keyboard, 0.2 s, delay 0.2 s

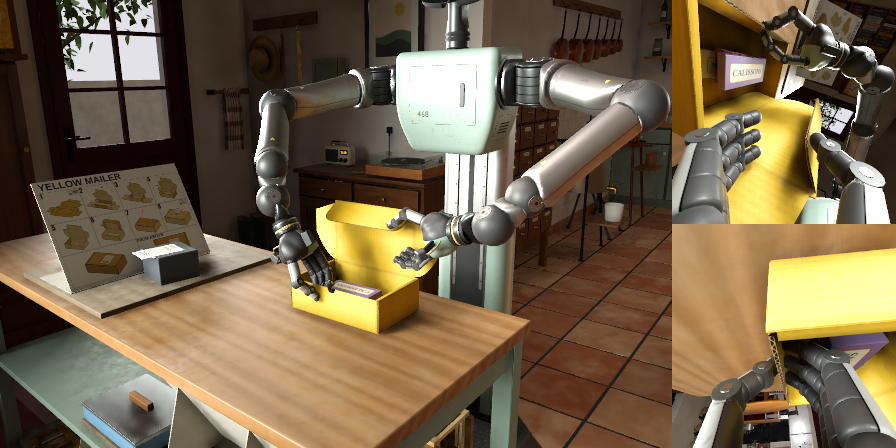R -52 455 1153, 42 85 -32, 63 -2 78, 0, tips 0 -10 144, 23 5 145, 0 5 146, -23 5 146. L 130 336 1146, -66 30 69, -37 -93 5, 55, tips 0 39 145, 23 -34 147, 0 -34 147, -23 -34 146. Base. Camera 510, -1 25 97, 100 3 0

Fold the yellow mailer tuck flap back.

R> r6 thumb 0 -16 8 index 0 8 3 middle 0 9 3 ring 0 10 4 L> d2 r13 s6 k2 q1 z15 thumb 0 5 0 index 0 -5 0 middle 0 -6 0 ring 0 -6 0
